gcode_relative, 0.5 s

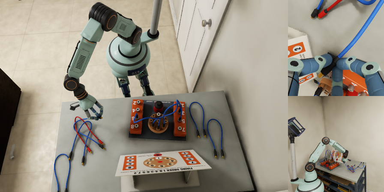R 365 -381 133, 52 20 -83, -67 70 -25, 5, tips 0 -16 144, 4 7 143, -6 6 141. Base. Camera 906 -359 1213, -44 21 -87, 44 90 0

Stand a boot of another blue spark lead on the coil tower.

G91 G1 X17.7 Y-44.7 Z104.9 A16.9 B-13.0 C-11.4 S36.9
M100 (thumb) 0.0 1.2 -2.0
M100 (index) -2.1 0.0 -3.0
M100 (middle) 2.0 -0.9 -3.0
